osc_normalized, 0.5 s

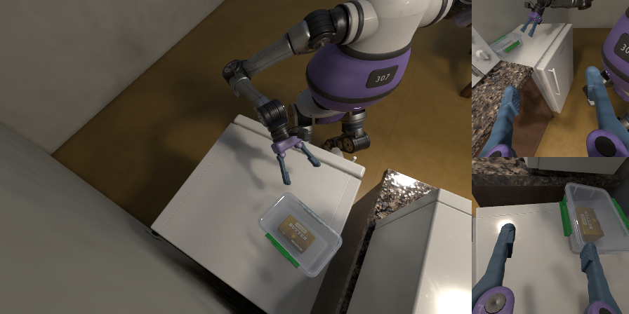R 473 -449 103, 81 26 -53, 31 -95 1, 100. L 476 111 236, -23 -89 -39, -97 24 4, 100. Camera 738 -667 748, -50 4 -86, 22 97 -9

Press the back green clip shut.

[0.007, 0.136, -0.151, 0.004, 0.012, 0.008, -1.00, 0.000, 0.001, 0.000, 0.000, 0.000, 0.000, -1.00]
